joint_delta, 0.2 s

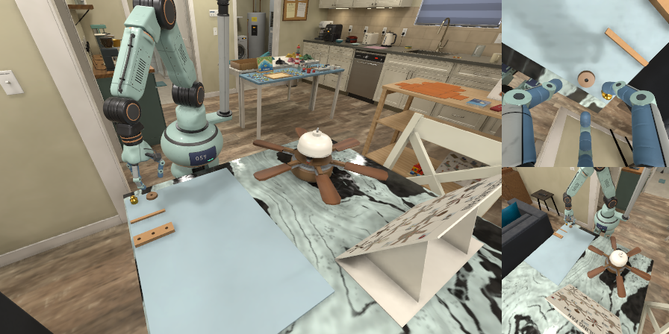R joints 43 20 115 8 40 38, 307 -297 87, 0 0 -100, 6 -100 0, 65, tips 0 -47 147, 32 19 147, -32 19 147. Torso joints 282. Base. Camera 1037 -311 574, -70 43 -57, 53 85 0

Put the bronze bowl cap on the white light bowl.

R498519508506470495486t500512500i495497500m505498500 B500500500
